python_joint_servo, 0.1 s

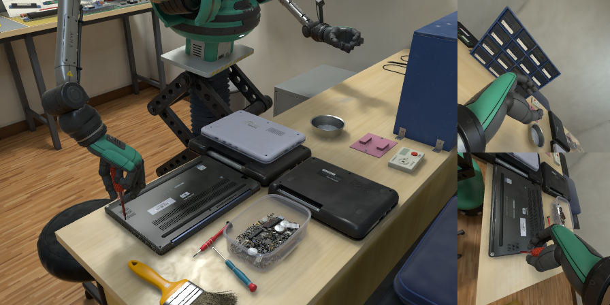R joints 18 123 -76 88 5 48 50, 209 -649 89, -5 -21 -98, 71 68 -18, 10, tips 16 33 124, 24 59 125, 6 56 125, -10 43 56, -22 42 51. L joints -66 59 31 137 41 22 95, 363 212 207, 37 -93 -2, -93 -36 -3, 42, tips 15 -18 124, 23 -75 126, 6 -75 125, -10 -40 66, -21 -39 60. Torso joints 228. Base. Camera 765 -1092 584, -47 72 -51, 84 54 -2
right.servo_j([0.306, 2.138, -1.323, 1.528, 0.090, 0.836, 0.874])
right.gripper.move(0.010)
right.move_thumb(0.016, 0.033, 0.124)
right.move_index(0.024, 0.059, 0.125)
right.move_middle(0.006, 0.056, 0.125)
right.move_ring(-0.010, 0.043, 0.056)
right.move_little(-0.022, 0.042, 0.051)
left.servo_j([-1.155, 1.024, 0.545, 2.400, 0.720, 0.388, 1.651])
left.gripper.move(0.042)
left.move_thumb(0.015, -0.018, 0.124)
left.move_index(0.023, -0.075, 0.126)
left.move_middle(0.006, -0.075, 0.125)
left.move_ring(-0.010, -0.040, 0.066)
left.move_little(-0.021, -0.039, 0.060)
torso.move(0.228)
base.move(0.000, 0.000, 0.000)

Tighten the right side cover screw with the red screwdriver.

right.servo_j([0.294, 2.176, -1.343, 1.606, 0.198, 0.683, 1.032])
right.gripper.move(0.001)
right.move_thumb(0.019, 0.049, 0.119)
right.move_index(0.023, 0.049, 0.122)
right.move_middle(0.006, 0.052, 0.123)
right.move_ring(-0.010, 0.044, 0.056)
right.move_little(-0.021, 0.042, 0.050)
left.servo_j([-1.151, 1.024, 0.543, 2.401, 0.721, 0.384, 1.649])
left.move_thumb(0.015, -0.018, 0.125)
left.move_ring(-0.010, -0.041, 0.066)
